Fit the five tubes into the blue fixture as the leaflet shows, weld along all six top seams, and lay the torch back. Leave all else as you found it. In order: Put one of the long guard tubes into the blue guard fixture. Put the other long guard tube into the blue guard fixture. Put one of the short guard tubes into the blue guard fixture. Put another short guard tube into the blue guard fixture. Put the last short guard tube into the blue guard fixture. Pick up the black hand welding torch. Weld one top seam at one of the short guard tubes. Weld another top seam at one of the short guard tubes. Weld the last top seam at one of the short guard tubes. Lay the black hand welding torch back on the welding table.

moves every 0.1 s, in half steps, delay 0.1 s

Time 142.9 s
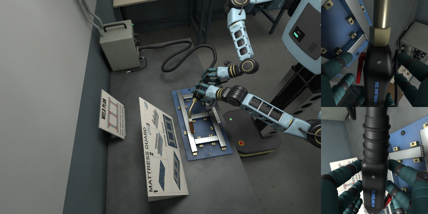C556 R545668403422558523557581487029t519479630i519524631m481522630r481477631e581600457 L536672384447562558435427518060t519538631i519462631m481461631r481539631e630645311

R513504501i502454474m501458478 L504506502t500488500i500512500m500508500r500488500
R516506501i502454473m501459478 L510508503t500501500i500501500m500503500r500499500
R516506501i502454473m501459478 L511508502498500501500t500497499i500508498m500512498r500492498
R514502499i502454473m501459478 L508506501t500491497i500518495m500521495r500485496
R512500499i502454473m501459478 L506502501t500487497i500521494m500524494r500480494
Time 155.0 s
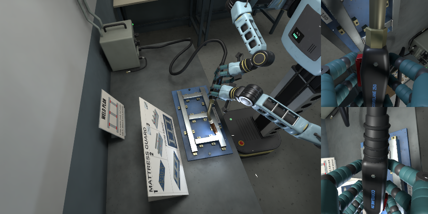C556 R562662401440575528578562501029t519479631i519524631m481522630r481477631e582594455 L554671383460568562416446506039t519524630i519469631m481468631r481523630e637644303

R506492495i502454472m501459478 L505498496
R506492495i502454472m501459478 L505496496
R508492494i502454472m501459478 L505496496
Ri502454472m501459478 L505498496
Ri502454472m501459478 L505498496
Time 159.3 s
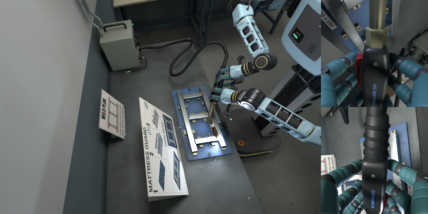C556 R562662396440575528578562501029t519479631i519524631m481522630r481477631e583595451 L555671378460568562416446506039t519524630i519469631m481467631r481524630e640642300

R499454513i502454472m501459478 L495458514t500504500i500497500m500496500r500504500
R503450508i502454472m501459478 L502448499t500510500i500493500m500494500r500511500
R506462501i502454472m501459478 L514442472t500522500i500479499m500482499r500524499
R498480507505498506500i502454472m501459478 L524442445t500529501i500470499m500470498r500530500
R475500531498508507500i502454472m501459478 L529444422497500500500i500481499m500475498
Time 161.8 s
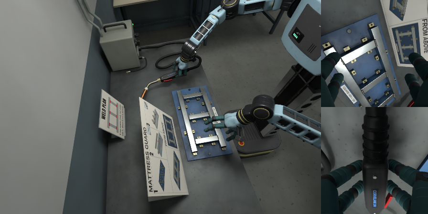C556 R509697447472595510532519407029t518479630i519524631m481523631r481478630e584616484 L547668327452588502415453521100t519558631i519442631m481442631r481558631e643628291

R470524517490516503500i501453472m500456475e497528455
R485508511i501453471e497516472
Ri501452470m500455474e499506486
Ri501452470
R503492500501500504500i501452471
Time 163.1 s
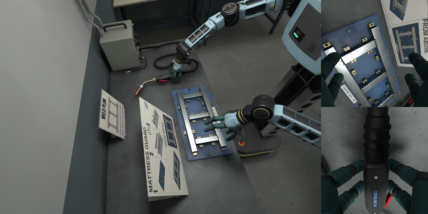C556 R503702450472596507522513403029t518480630i519525631m481524631r481479630e584622477 L548668327452588502415453521100t519558631i519442631m481442631r481558631e643627291

Ri501452471
Ri501452471
Ri501452470
Lt500497500i500505500m500503500r500496500
Lt500489500i500513500m500512500r500488500
Li500513500r500488500
Lt500489499i500512500m500511500r500488500
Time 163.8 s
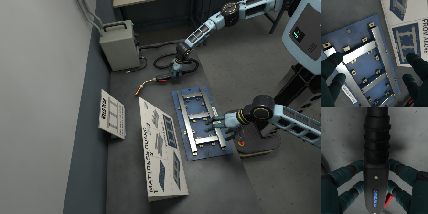C556 R503702450472596507522513403029t518480630i519525631m481524631r481479630e584622477 L548668327452588502415453521086t519551632i519449631m481448631r481551631e643627291

Lt500496500i500506500m500504500r500495500
Lt500496500i500504500m500505500r500495500
Lt500496500m500504500
Lt500500499m500500499r500499500
Lt500496500i500508500m500506500r500493500
Lt500499500i500501500m500502500r500499500
hold
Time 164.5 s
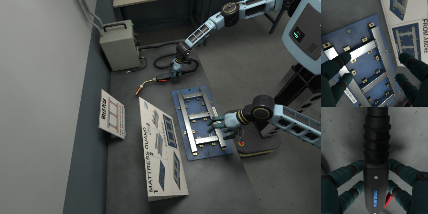C556 R503702450472596507522513403029t518480630i519525631m481524631r481479630e584622477 L548668327452588502415453521067t519543631i519459631m481457631r481542631e643627291

R507480500508494504500
R512464496515488504500t500527487i501452470m500454473
R531438488524478505500
R551414478527472503500e494444542
R569402469530466503500e497434547
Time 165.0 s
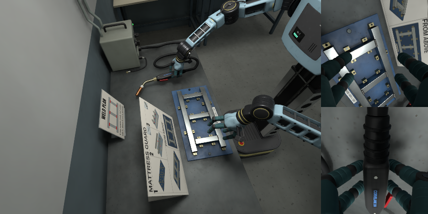C556 R505697449470595512530522407029t518480630i519525631m481524631r481479630e584616482 L547668327452588502415453521066t519541631i519459631m481459631r481541631e643628291

R578402465531462502500e499436536
R582404460531460502500e499438523
R581412458532460504500
R577420453532460504500
R575428450532460504500
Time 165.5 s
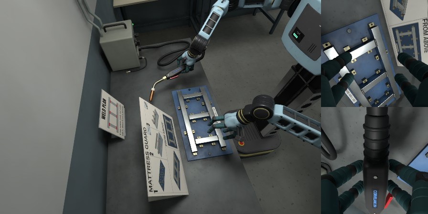C556 R519679442465591521551538422029t518480630i519525631m481524631r481479630e584606488 L548668327452588502415453521066t519541631i519459631m481459631r481541631e642628291

R574432446532460504500
R573436441532460504500
R573440437534460505500
R572444432534458505500 L507498500
R571448428535458507500 L520504493508500501500
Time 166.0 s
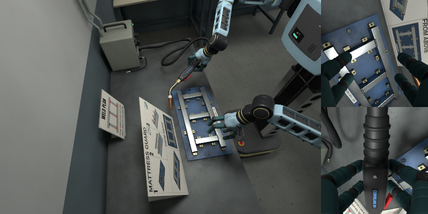C556 R534666431457586528569551449029t518480630i519525631m481524631r481479630e583598485 L547668327452588502415453522066t519541631i519459631m481459631r481541631e642628291

R572448425535458507500e492468424 L538508484521500502500
R571450421535458507500e494468418 L558514475530500503500
R572452415535458507500e498470410 L575518467535500504500
R571456414533458508500e501476407 L583520464538500504500
R567460416530458508500e507476408 L584520463538500504500
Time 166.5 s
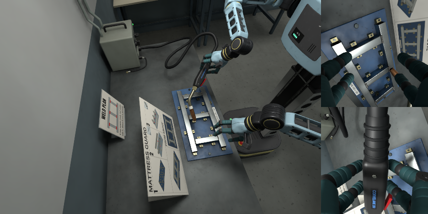C556 R548657415447579531578560482029t518480630i519525631m481523631r481478630e581592471 L555670324451586514415449514066t519541631i519459631m481459631r481541631e654623286

R555468433526466508500e509480424 L574516468537500503500
R539476452520474507500t500527487m500456474e509486441 L561512475532500504500
R523484473e506494464 L539508482524498502500
Re505492476
Ri501452469m500457475 L509500496
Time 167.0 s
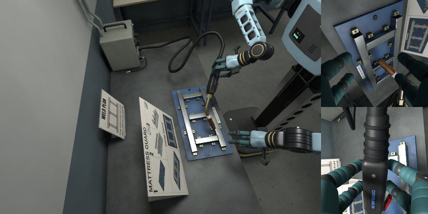C556 R557652402440574531579561505029t519479630i519525631m481522630r481477630e582589458 L570674318449578535416445501066t519541631i519459631m481459631r481541631e669606281

R506490498
Ri501453470m500458476r500547462
hold
hold
L493480538506504501500
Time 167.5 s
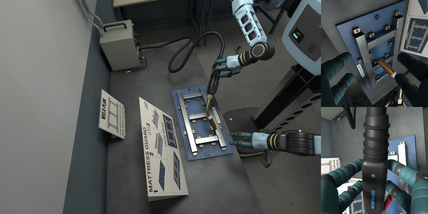C556 R558652402440574530579561505029t519479631i519524631m481522630r481477630e582588458 L570674317449578536416445499066t519541631i519459631m481459631r481541631e669604281

L481464576510510500500
L474448606513512498500
L472444617513514498500
L471442620514514499500
L471442620514514499500
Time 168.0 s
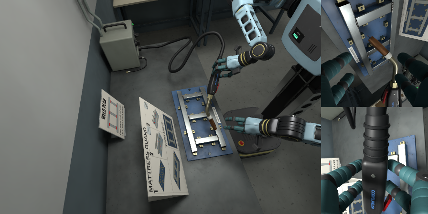C556 R558652402440574530579561505029t519479631i519524631m481522630r481477630e582588458 L565665338453575547416446501066t519541631i519459631m481459631r481541631e662617283

L470442621517514500500
L470442621517514500500
L470446621516514498500
L471452620514512499500
L473478612510508500500
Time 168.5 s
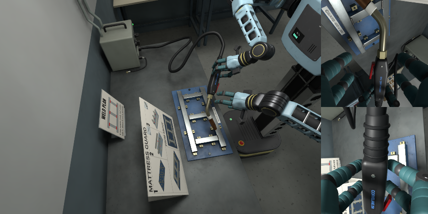C556 R558652402440574530579561505029t519479631i519524631m481522630r481477630e582588458 L558654361459570558415447504066t519541631i519459631m481459631r481541631e648628289

L474506601506506501500
L477528581
L482536563
L483538547
L484536536501498502500
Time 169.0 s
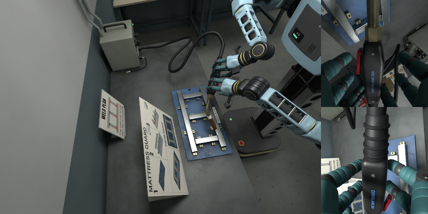C556 R558652402440574530579561505029t519479631i519524631m481522630r481477630e582588458 L552658381462568562415448505066t519541631i519459631m481459631r481541631e633637301

L489524523
hold
Lm500501500
hold
Lm500502500
hold
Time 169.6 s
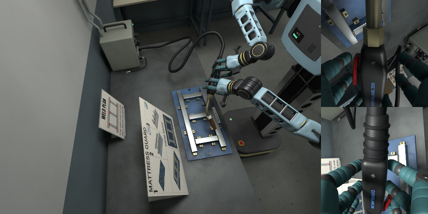C556 R558652402440574530579561505029t519479631i519524631m481522630r481477630e582588458 L550661384461568562415447504066t519541631i519459631m481458631r481541631e631639303

R506494495 L506502498t500488500i500512500m500501500r500488500
R506500495 L512508496m500500501
R506506495 L514514495t500488500i500512500m500499500r500488500
R508512497 L511518495t500496500i500501500m500501500r500496500
R508512497 L508518497t500498499i500505499m500508499r500496499
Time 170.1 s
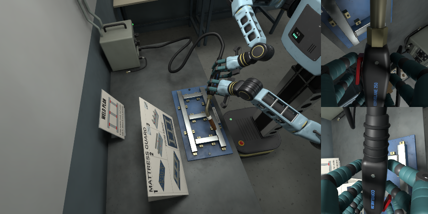C556 R558654402440574530579561505029t519479631i519524631m481522630r481477630e582589457 L552663384461568562415447504044t519529631i519469631m481458631r481529631e633640303

R506510498 L506516498500502500500t500494498i500513497m500517498r500489497
R505504496 L504510499t500488496i500522494m500525496r500480494
hold
L504502499m500513498
Ri501453470m500459477 Li500520494m500511498
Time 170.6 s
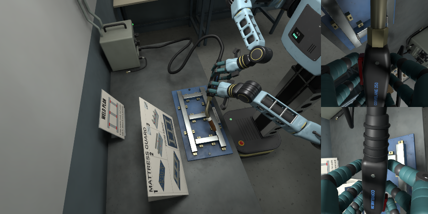C556 R558657402440574530579561505029t519479631i519524631m481522630r481477630e582591457 L552666384461568563415447505039t519526630i519471630m481470630r481526630e633640303

hold
R505492496
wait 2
R505494496 L503500498
R505498496 L503504498
R505500496 L504506499
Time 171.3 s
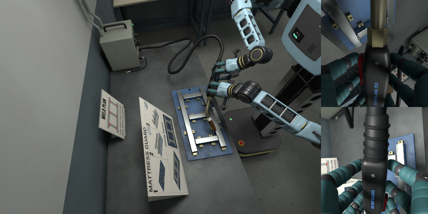C556 R558657402440574530579561505029t519479631i519524631m481522630r481477630e582591457 L552666384461568563415447505039t519526630i519471630m481470630r481526630e633641303

R506500498t499528487i501453470m500459478 L504506499
Ri501453470
Ri501453470
Ri501453470
Ri501453470
Ri501453470
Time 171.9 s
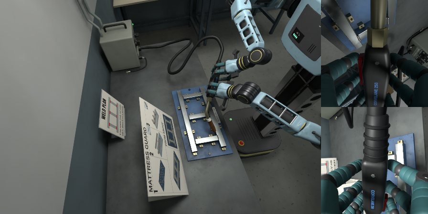C556 R558658402440574530579562505029t519479631i519524631m481522630r481477630e582592457 L552667384461568563415447505039t519526630i519471630m481470630r481526630e634641303

Ri501453470
R507496492i501453470 L506502495
R512504486t500529486i501453470 L512510489
R514506485i501453470 L513512488
Ri501453470 L512508489
R510496493i501453470
R506492495i501453470 L505500496
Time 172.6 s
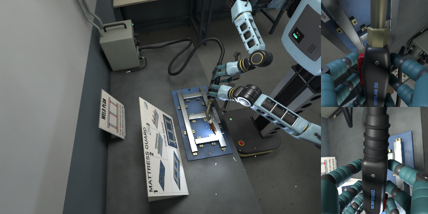C556 R559660400440574530579561505029t519479631i519524631m481522630r481477630e582593455 L553669382461568563415447504039t519526630i519471630m481470630r481526630e636641302

R506492495i501453470 L505498496
R505492494i501453470
Ri501453470 L504498495
R505492494i501453470 L504498495
R505492494i501453470m501459478 L504498495
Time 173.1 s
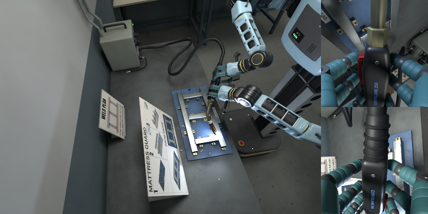C556 R559660400440574530579562505029t519479631i519524631m481522630r481477630e582593454 L553670381462568563415447505039t519526630i519471630m481470630r481526630e636641302

Ri502453470m501459478
R505490494i502453470m501459478 L505498496
Ri502453469m501459478 L506498495
R507490492i502453469m501459478 L506498495
Ri502453470m501459478 L506498495
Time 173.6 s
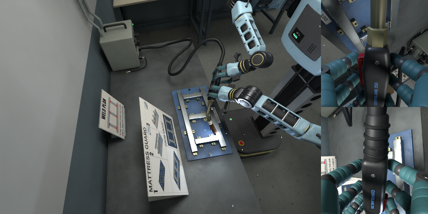C556 R559660399440574530579561505029t519479631i519524631m481522630r481477630e582593453 L553670381461568563415447505039t519526630i519471630m481470630r481526630e636641301

R505492494i502453470m501459479 L504498495
R505492494i502453470m501459479 L504498495
R505492494i502453470m501459479
Ri502453470m501459479 L505498496
R506490495i502453470m501459479 L506498495
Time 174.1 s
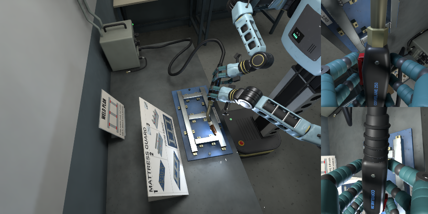C556 R559660398440574530579561505029t519479631i519524631m481522630r481477630e583593452 L553670380461568563415448505039t519526630i519471630m481470630r481526630e637640301

R507490492i502453470m501459479
Ri502453470m501459479 L505498494
R505492494i502453470m501459479
R505492494i502453470m501459479 L504498495
Ri502453470m501459479
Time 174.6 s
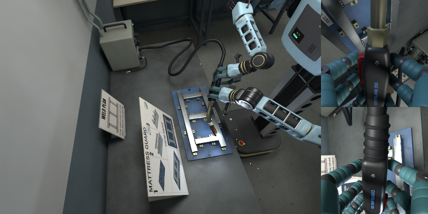C556 R559660397440574530579561505029t519479631i519524631m481522630r481477630e583594452 L553670379461568563415447504039t519526630i519471630m481470630r481526630e637640300

R506492495i502453470m501459479 L505498496
R506492495i502453470m501459479 L505498496
R505492494t499529486i502453470m501459479 L506498495
R505492494i502453470m501459479 L505498494
R507492492i502453469m501459478
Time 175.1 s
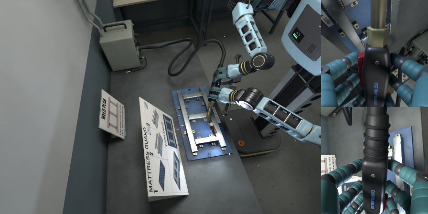C556 R559660396440574530579561505029t519479631i519524631m481522630r481477630e583594451 L553670378461568563415447505039t519526630i519471630m481470630r481526630e638640300

Ri502453469m501459478 L505498496
R506492495i502453469m501459478 L505498496
R505490494i502453470m501459479 L505496496
Ri502453470m501459479 L504496495
R505492494i502453469m501459478 L504498495
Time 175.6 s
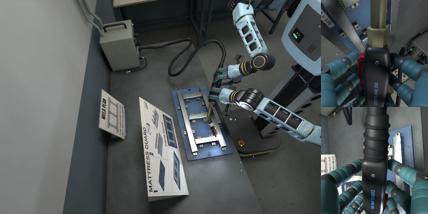C556 R559660396440574530579561505029t519479631i519524631m481522630r481477630e583594450 L553670377461568563415448504039t519526630i519471630m481470630r481526630e638640299

R505492494i502453469m501459478 L505498496
Ri502453469m501459478 L505498496
R506492495i502453470m501459479 L505498496
R508492494i502453470m501459479 L506498495
R507492492i502453469m501459478r501547462
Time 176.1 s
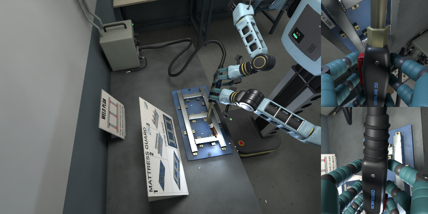C556 R560660395440574530579562505029t519479631i519524631m481522630r481477630e583594449 L554670376461568563415448505039t519526630i519471630m481470630r481526630e639640299

Ri502453469m501459478r501547462 L504498495t500491498
R505492494i502453470m501459479 L504498495
R505492494i502453470m501459479
Ri502453470m501459479 L505498496
Ri502453469m501459478r501547462
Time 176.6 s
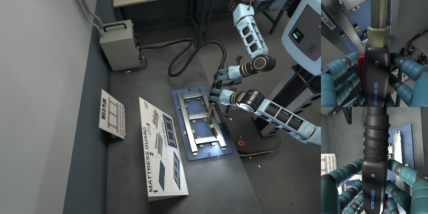C556 R560660394440574530579562505029t519479631i519524631m481522630r481477630e583594449 L554670376462568563415448505039t519526630i519471630m481470630r481526630e639639299

R504486502i502453469m501459478r501547462 L502492503
R497476510i502453470m501459479 L497482512
R493474515i502453470m501459479 L492480516
R497478512i502453470m501459479 L495484514
Ri502453470m501459479
Ri502453470m501459479
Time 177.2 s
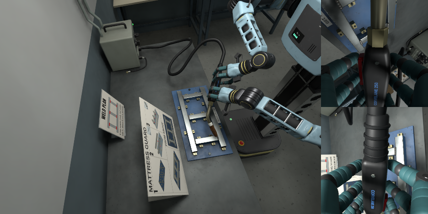C556 R558658396440574530579562505029t519479631i519524631m481522630r481477630e583593451 L552667378462568563415448505039t519526630i519471630m481470630r481526630e637639300

Ri502453470m501459479
Ri502453470m501459479
Ri502453470m501459479
R502488506i502453470m501459479r501547463 L502494509t500494499i500514497m500508498r500489497
R499474533511494505500i502453470m501459479r501547463 L498482534503500500500t500499500i500503500m500502500r500497500
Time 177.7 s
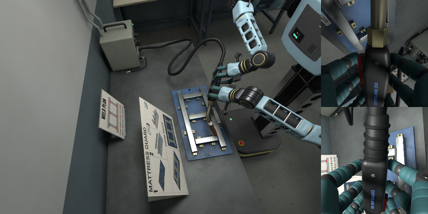C556 R558658396440574530579562505029t519479631i519524631m481522630r481477630e583593451 L552667378461568563415447505039t519527630i519471630m481470630r481526630e636639300

R493460562514494505500i502453470m501459479r501547463 L493470565506500501500t500501500i500498500m500498500r500502500
R491452586516494505500i502453470m501459479r501547463 L489464590507500500500t500503500i500497500m500496500r500503500
R488452598516494505500i502453470m501459479r501547463 L487464604510502500500t500507500i500494500m500495500r500508500
R487462604518494504500i502453470m501459479r501547463 L486474609510502500500t500514500i500488500m500491500r500514500
R487474601518494504500i502453470m501459479r501547463 L486486607510500500500t500511501i500491500m500491500r500511500
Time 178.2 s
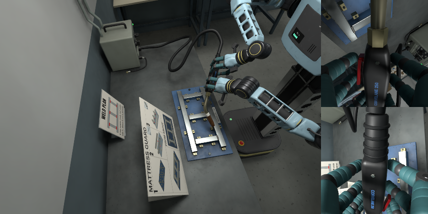C556 R555651411441573534579561508029t519479631i519524631m481522630r481477630e582587467 L549661394462565566415448503050t519532630i519466631m481463631r481532631e627642310

R489484590518494504500t499529485i502453469m501459478r501547462 L488496595509500498500t500506501m500494500r500507500
R492488573i502453469m501459478r501547462e510484555 L491500576509500498500m500500501
R498490544i502453470m501459479r501547463e507490530 L497500547m500502500
Ri502453470m501459479r501547463e504492509
R506492501i502453470m501459479r501547463 Le494496502
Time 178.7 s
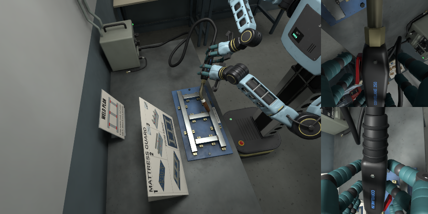C556 R553650428441572538580559512029t518479631i519524631m481522630r481477630e584584479 L547661411464562569414449500066t519541631i519459631m481458631r481541631e621644319

Ri502453470m501459479r501547463
Ri502453470m501459479r501547463
Ri502453470m501459479r501547463
Ri502453470m501459479r501547463 Lt500498500i500503500m500503500r500497500
R504490495i502453470m501459479r501547463 L503500498500498500500t500488500i500513500m500512500r500487500
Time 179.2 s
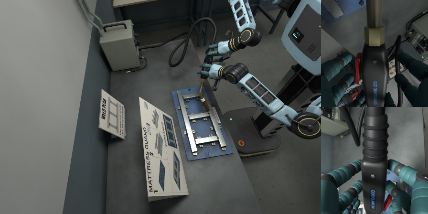C556 R553650429442572538580559512029t518479631i519524631m481522630r481477630e584584479 L547661411463562570414449500066t519541631i519459631m481459631r481541631e620643319

R501490492i502453470m501459479r501547463 L504500495500498497500m500512500
R500490490i502453470m501459479r501547463 L501500492502498496500t500488500i500512500m500503500r500488500
R499492488i502453470m501459479r501547463 L498498491t500500499i500501500m500502500r500499500
R500492490i502453470m501459479r501547463 L497498492t500498499i500505499m500508499r500495499
R501492492i502453470m501459479r501547463 Lt500492498i500515497m500519497r500487497
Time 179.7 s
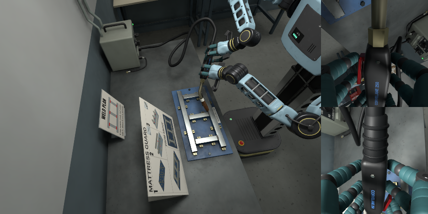C556 R552650428442572538580559512029t518479631i519524631m481522630r481477630e584584478 L546661410464562570413450499044t519530631i519470631m481464631r481530631e620643319

R502492493i502453470m501459479r501547463 L501498494t500486497i500521494m500525494r500479494
Ri502453470m501459479r501547463 L502498496i500520494m500520495
R504492495i502453470m501459479 Lm500516496
Ri502453470m501459479
Ri502453470m501459479
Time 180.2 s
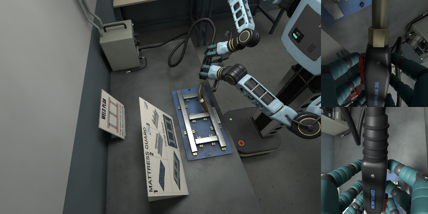C556 R551650427442572538580559512029t518479631i519524631m481522630r481477630e584585478 L546661410464562570413451498039t519528630i519472631m481471631r481527630e620643319

Ri502453470m501459479
Ri502453470m501459479
Ri502453470m501459479
Ri502453470m501459479
Ri502453470m501459479
Ri502453470m501459479 L505498496
Ri502453470m501459479
Ri502453470m501459479
Ri502453470m501459479
Ri502453470m501459479
Ri502453470m501459479
Ri502453470m501459479
R506492495i502453470m501459479 L506498495
R510498493i502453470m501459479 L510504493
R515504489i502453470m501459479 L513510491
R518508487i502453470m501459479 L516514488
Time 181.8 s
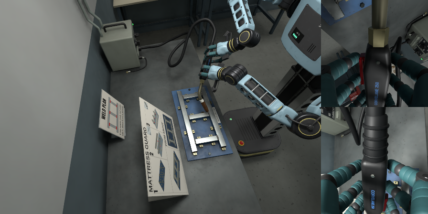C556 R551650427442572538580559512029t518479631i519524631m481522630r481477630e583585477 L546662410464562570413451498039t519528630i519472631m481471631r481527630e621644319

R517508485i502453470m501459479 L515514487
Ri502453470m501459479 L512508489
Ri502453470m501459479
R506494495506494505500i502453470m501459479
Ri502453470m501459479
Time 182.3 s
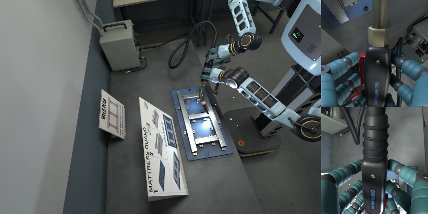C556 R553653425441572538580559512029t518479631i519524631m481522630r481477630e583586476 L548664408463562570413450498039t519528630i519472631m481471631r481527630e623645317

Ri502453470m501459479
R504488499i502453470m501459479 L503494500
R498478507i502453470 L498486507
R494472512i502453470 L494478512
R494476509i502453470 L494482509
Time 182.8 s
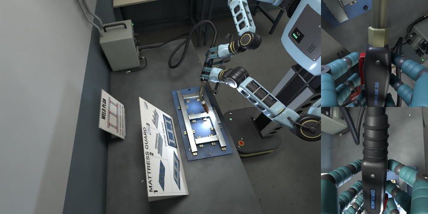C556 R552651426442572538580559512029t518479631i519524631m481522630r481477630e583585477 L547663409464562570413451498039t519528630i519472631m481471631r481527630e621644318

Ri502453470
Ri502453470
R505490496i502453470
Ri502453470 L505496496
Ri502453470
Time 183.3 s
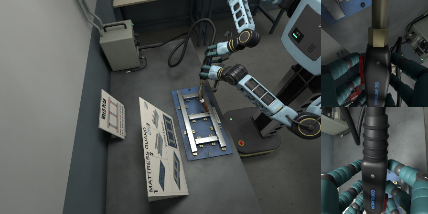C556 R551650427442572538580559512029t518479631i519524631m481522630r481477630e584585478 L546661410464562570413451498039t519528630i519472631m481471631r481527630e620644319

Ri502453470
Ri501453470
Ri501453470
R505494494i501453470
Ri501453470
Ri501453470
R505492496i501453470
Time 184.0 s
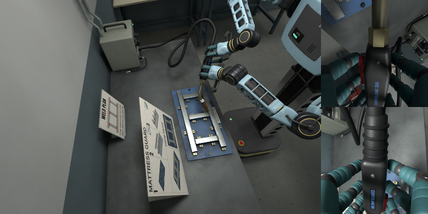C556 R551650427442572538580559512029t518479631i519524631m481522630r481477630e584585478 L546662410464562570413451498039t519528630i519472631m481471631r481527630e620644319

Ri501453470
Ri501453470 Lt500490497i500518495m500514496r500483495
R505488496i501453470 L504494499t500495499i500508498m500506499r500492498
R505484496i501453470 L503490498t500501500i500499500m500499500r500501500
R505470496i501453470 L505476496t500503500i500497500m500497500r500503500
R506454495t500530484i501453470 L505458496t500505500i500496500m500496500r500504500
R506454495i501453470 L512446476t500513500i500487500m500489500r500513500
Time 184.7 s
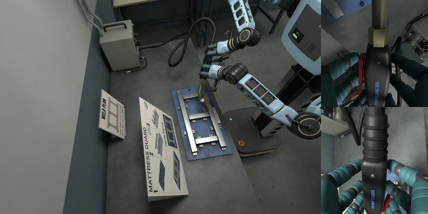C556 R551647427442572538580558512029t518479631i519524631m481522630r481477630e584584479 L546658410464562570413451499045t519531630i519469631m481466631r481530631e620643319

Ri501453470 L521442447t500524500i500476500m500476499r500525500
R494490509500502507500i501453470 L529450417497498500500t500524500i500475500m500471498r500526500
R475510526489514508500i501453470e503508528 L530458396493498500500t500516500m500483499r500518500
R462522543482524509500i501453470e504518539 L524480383484496499500m500494500
R455530550479530508500i501453470e505522544 L515504378473494497500m500501501
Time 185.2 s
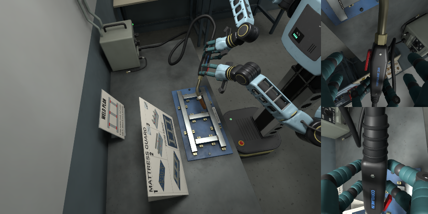C556 R549646430444574538581559503029t519479631i519524631m481522630r481477630e585583481 L550649396462563568413450499097t519557631i519444631m481440630r481556631e623639310

R455532550478532507500i501453470e504526539 L507524374466490498500i500499500
R455536548476532508500i501453470e504528536 L503534372460488497500
R456538542476532508500i501453470e504528529 L503536369459488498500m500501500
R458540538478532507500i501453470e503532525 L503538369458488496500
R458542534478532507500i501453470e501530514 L503538369458488496500
